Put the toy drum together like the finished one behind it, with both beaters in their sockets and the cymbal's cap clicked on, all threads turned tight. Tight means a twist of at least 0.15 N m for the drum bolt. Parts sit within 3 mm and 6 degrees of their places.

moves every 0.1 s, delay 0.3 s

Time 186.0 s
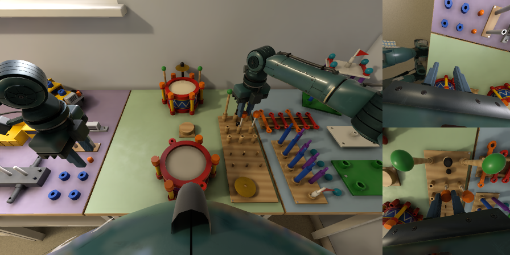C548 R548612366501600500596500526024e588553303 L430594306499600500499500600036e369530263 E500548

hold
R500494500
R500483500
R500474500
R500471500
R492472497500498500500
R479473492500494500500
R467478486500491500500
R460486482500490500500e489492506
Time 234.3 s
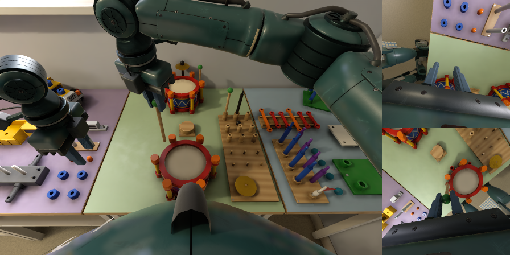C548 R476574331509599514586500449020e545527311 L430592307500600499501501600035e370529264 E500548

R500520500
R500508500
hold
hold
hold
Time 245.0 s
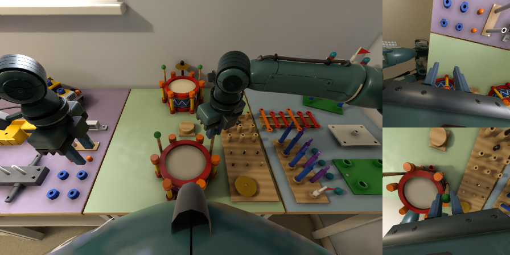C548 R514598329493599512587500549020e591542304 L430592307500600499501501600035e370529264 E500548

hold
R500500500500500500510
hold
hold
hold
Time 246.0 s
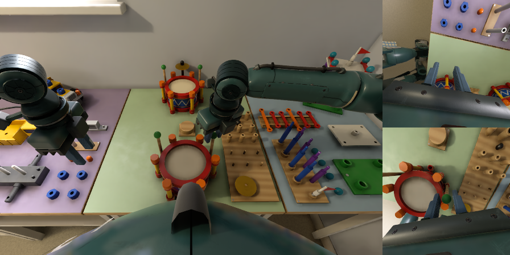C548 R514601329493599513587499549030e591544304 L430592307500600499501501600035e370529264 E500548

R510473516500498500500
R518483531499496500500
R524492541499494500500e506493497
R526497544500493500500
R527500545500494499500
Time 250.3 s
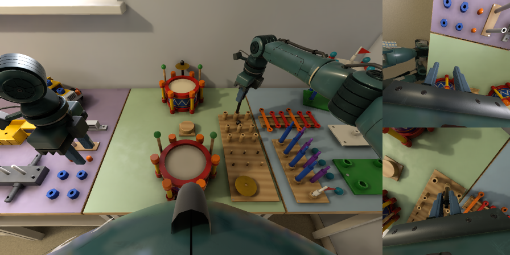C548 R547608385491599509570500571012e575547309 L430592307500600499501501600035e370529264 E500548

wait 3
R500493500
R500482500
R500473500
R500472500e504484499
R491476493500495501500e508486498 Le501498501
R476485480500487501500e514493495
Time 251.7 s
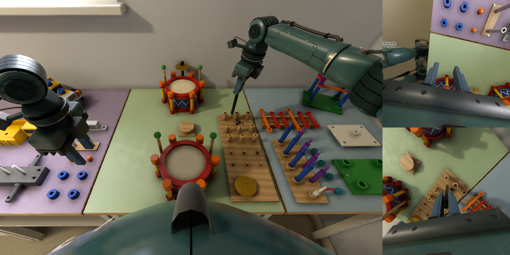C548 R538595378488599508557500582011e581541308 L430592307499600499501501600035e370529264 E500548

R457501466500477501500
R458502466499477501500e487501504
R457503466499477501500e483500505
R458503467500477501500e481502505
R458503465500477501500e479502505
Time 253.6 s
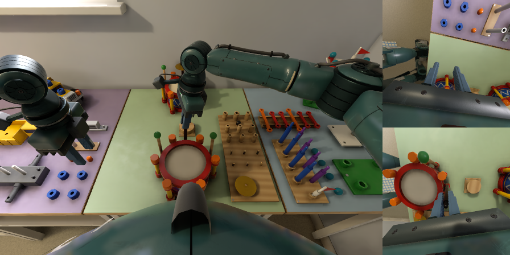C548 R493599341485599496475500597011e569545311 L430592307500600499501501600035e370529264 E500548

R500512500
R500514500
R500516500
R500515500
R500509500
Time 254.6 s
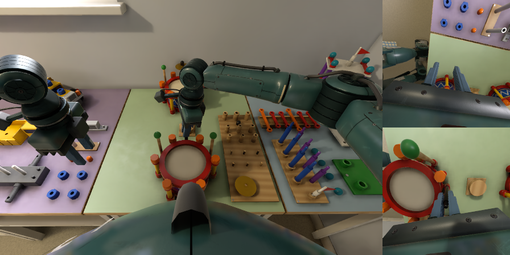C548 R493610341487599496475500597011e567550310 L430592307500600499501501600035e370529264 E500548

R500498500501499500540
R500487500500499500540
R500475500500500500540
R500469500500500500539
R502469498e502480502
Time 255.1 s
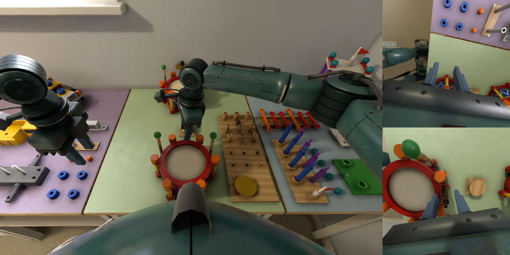C548 R493609341487599497474500597043e567550310 L430592307500600499501501600035e370529264 E500548

R511469492500499499500e513481499
R523471484500497498500e523485496
R534482476501494497500e533490492
R540494472501493497500e539496488
R542500470500493497500e540498485
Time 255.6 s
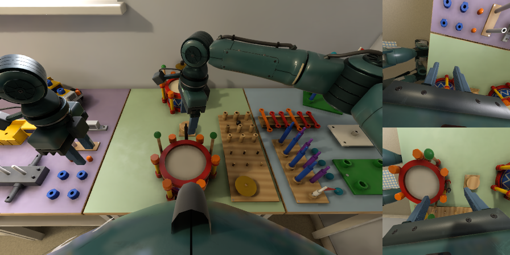C548 R497592338488599497473499596086e570541311 L430592307500600499501501600035e370529264 E500548

R543501469500493497500
R543501469501493496500
R543502469501493496500
R542503470500493496500
R541507471500494497500
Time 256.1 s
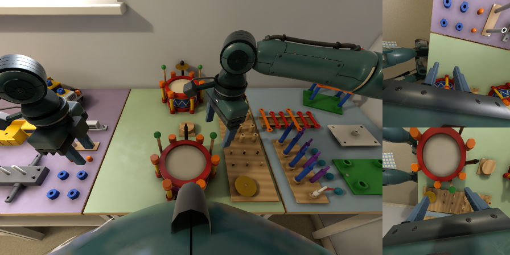C548 R518589323494600498461499592086e591538304 L430592307500600499501501600035e370529264 E500548

R535518475500495497500
R527529480500495497500
R517537488
R508540495e504515493
R503542498e499515498
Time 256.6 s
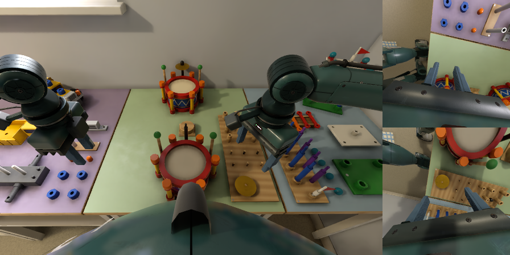C548 R539595308500600500451500587086e610540290 L430592307500600499501501600035e370529264 E500548

R500542500501500500500e497516500
R499541500
R500539500
R500527500
R500513500
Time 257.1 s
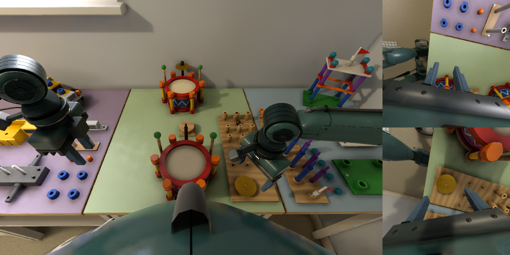C548 R542617306501600500450500586086e613548286 L430592307500600499501501600035e370529264 E500548

R500504500
hold
hold
hold
hold
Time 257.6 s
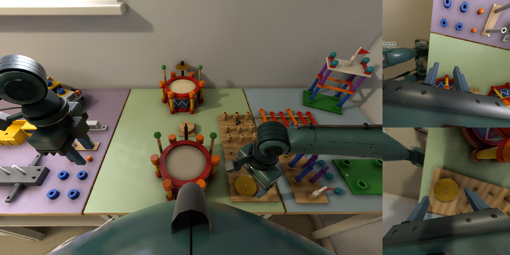C548 R542627306501600500450500586086e612554286 L430592307500600499501501600035e370529264 E500548

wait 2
R500510500
R500520499
R499520499
R500513500
R500506500
R500502499
hold
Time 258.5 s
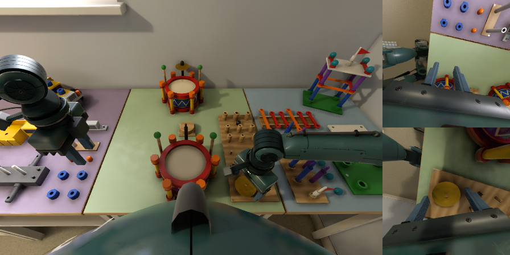C548 R542633305501600500450500586086e611557286 L430592307499600499501501600035e370529264 E500548

hold
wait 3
R500500500500500500477
hold
hold
hold
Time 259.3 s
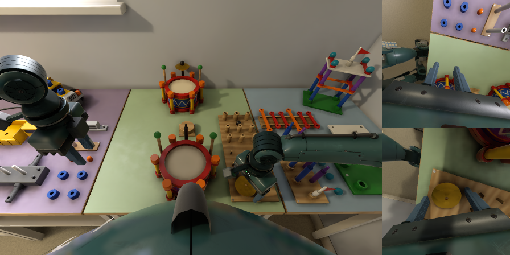C548 R542634305501600500450500586085e610558286 L430592307500600499501501600035e370529264 E500548

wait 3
R500500500500500500490
hold
hold
R500497500
R500492500
R500479501
R500463501
R500451500
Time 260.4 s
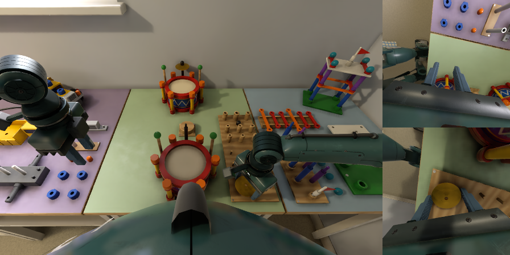C548 R542634305501600500450500586069e611557286 L430592307500600499501501600035e370529264 E500548

R500449500e505476501
R499450500e502474503
R498449501
R492453506
R481459514
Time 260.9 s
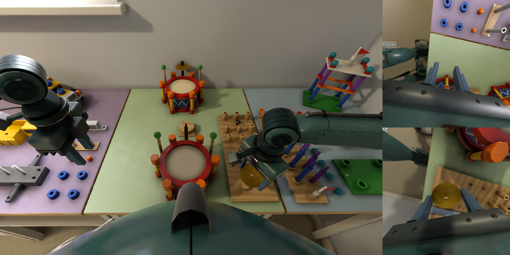C548 R542614306501600501450500586069e613549285 L430592307500600499501501600035e370529264 E500548

R471471521
R464485527
R460495530
R458499530500501501500
R458500530e457497524
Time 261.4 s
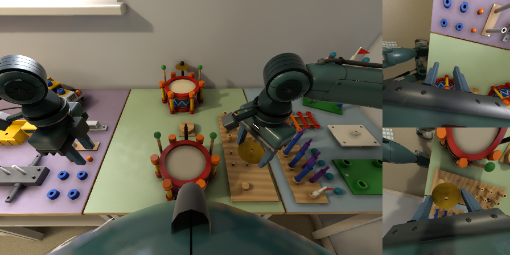C548 R535591311501600500450500586069e607538293 L430592307499600499501501600035e370529264 E500548

R459501531
R459501532501501500500
R459501531
R463506528
R469515524501501501500
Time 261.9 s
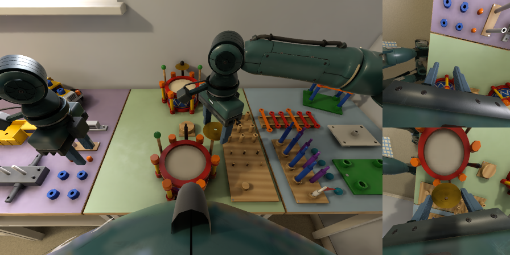C548 R513589327501600499450501587069e584537307 L430592307499600499501501600035e370529264 E500548

R479518517
R490514509
R498508502
R501504500
hold
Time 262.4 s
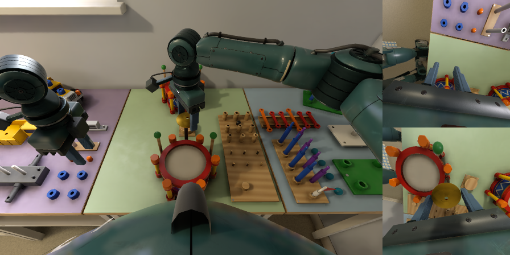C548 R495594340500600500452501588069e563540312 L430592307499600499501501600035e370529264 E500548

hold
hold
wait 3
R500505500501500500500
R500510500501500499500
R500511500
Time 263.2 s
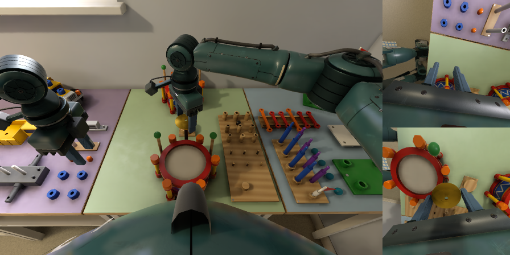C548 R494596341500600500452500588069e563541312 L430592307500600499501501600035e370529264 E500548

R500510500
R500511500
R500512500e499503500
R499509500
hold
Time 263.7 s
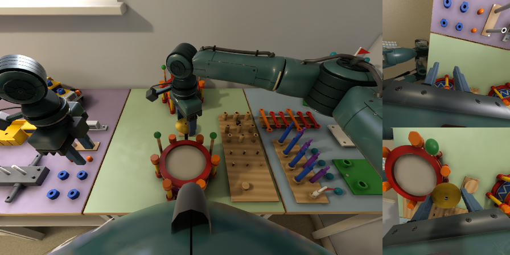C548 R494601341501600501452500588069e562543312 L430592307500600499501501600035e370529264 E500548

R500500500
hold
hold
hold
R500500500500500500515
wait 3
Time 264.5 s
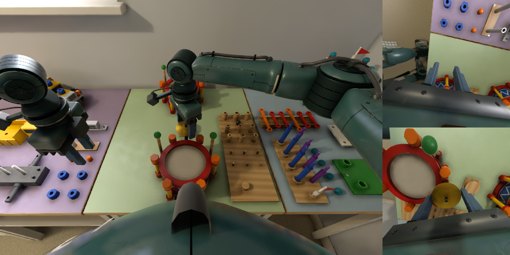C548 R494604341501600501452500588069e562544312 L430592307500600499501501600035e370529264 E500548

hold
hold
R500491500
R500475500
R500473500
R500485500
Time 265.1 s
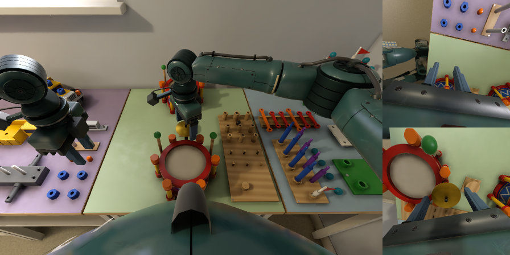C548 R494604341501600501452500588084e562544312 L430592307500600499501501600035e370529264 E500548

hold
hold
hold
R515504509501514501460
R530508519501528501460
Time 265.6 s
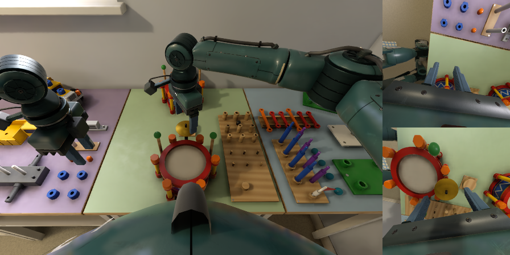C548 R494595341501600501452500588084e562540312 L430592307500600499501501600035e370529264 E500548

R538514524500534502460e525504496
R538518524500535502460
R538520525501536502467
R538520524501536501500
R539520525501536501500
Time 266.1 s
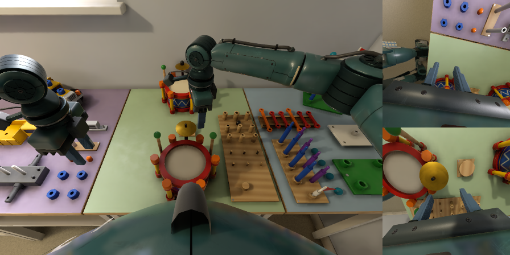C548 R506600349499600502490498599060e570541311 L430592307500600499501501600035e370529264 E500548

R538519524501536502500
R539520525501536502500
R538519524501535502500
R538520524501535501500e505506497
R537520524501535501500
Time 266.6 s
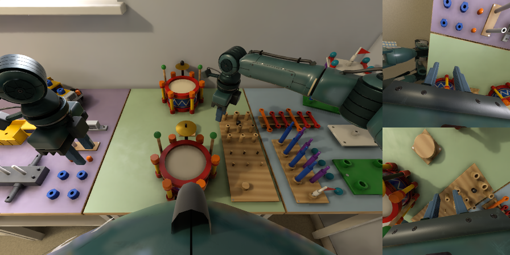C548 R527611362498600504555498583032e580547308 L430592307500600499501501600035e370529264 E500548

R534523522501532501500
R528525518501526501500
R516519510501515501500
R505510504
R500504500
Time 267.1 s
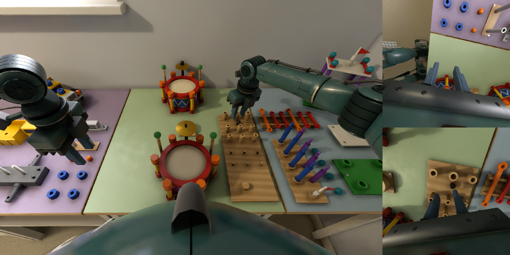C548 R547622375499600506594499535032e582552306 L430592307500600499501501600035e370529264 E500548

R500501500
hold
hold
hold
hold
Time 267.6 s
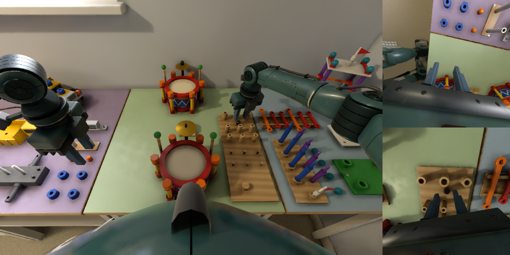C548 R550627376499600507596499527032e580555306 L430592307500600499501501600035e370529264 E500548

hold
R500511500
R500521501
R500521501
R500514500
R500507500
hold
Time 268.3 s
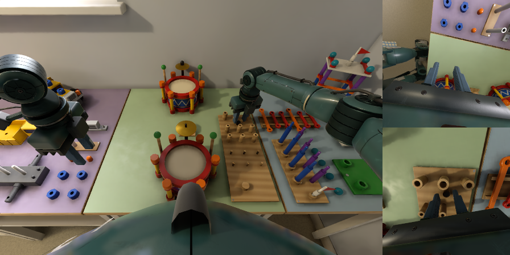C548 R550632377499600507596499527032e578558306 L430592307499600499501501600035e370529264 E500548

R500500500
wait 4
R500500500500501500468
hold
hold
hold
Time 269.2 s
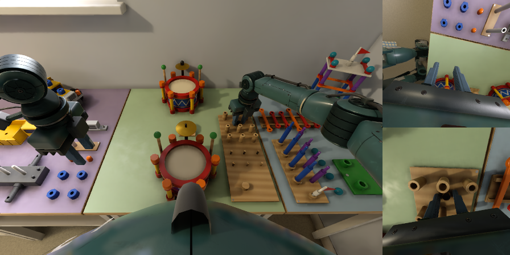C548 R550635377499600507596499527032e577560306 L430592307500600499501501600035e370529264 E500548

hold
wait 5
R500497500
R500492500
R498479498500499500500
R492463495e513479502
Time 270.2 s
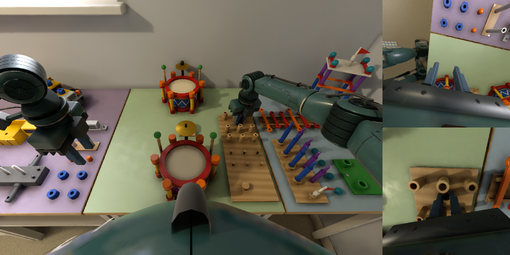C548 R550635377499600507597499526016e577560306 L430592307500600499501501600035e370529264 E500548

R483456490500498500500
R473462482499496500500
R465470477499495500500
R461476476500495500500
R458478474500495500500
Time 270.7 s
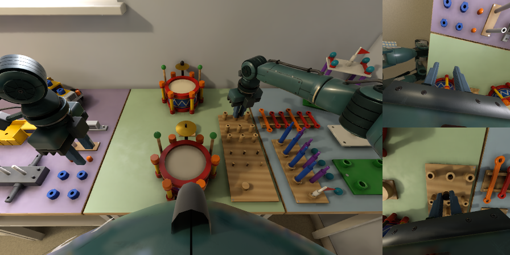C548 R544619373499600507596499529016e582552306 L430592307500600499501501600035e370529264 E500548

R458479473499495500500
R459479474499495500500e487490506
R458479474500495501500e486489506
R459479474500495501500e484490506
R459479474500495500500e481490506
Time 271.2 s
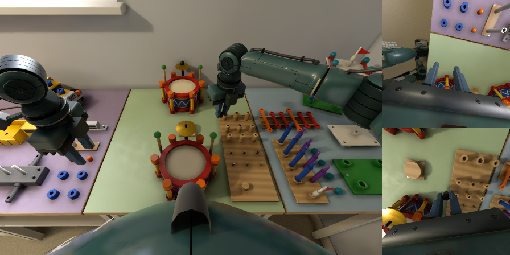C548 R523606359499600507593499538016e581547307 L430592307500600499501501600035e370529264 E500548

R459479474500495500500
R459480474500495500500
R468486479500496500500
R484497490
R496504498
